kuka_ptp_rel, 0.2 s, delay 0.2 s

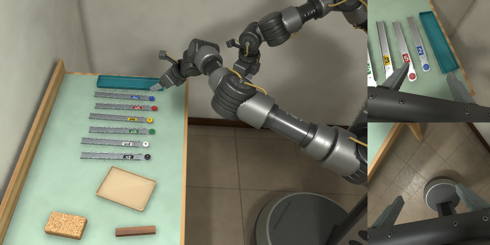R joints 130 -18 -127 74 -49 50 -172, 521 82 173, 0 0 -100, 0 -100 0, 110. L joints 104 18 -111 64 -56 -13 -38, 793 215 117, 64 5 -77, 8 -100 0, 80. Torso joints 630. Camera 159 1002 1050, 36 -55 -75, -80 -59 5

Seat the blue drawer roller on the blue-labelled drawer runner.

END
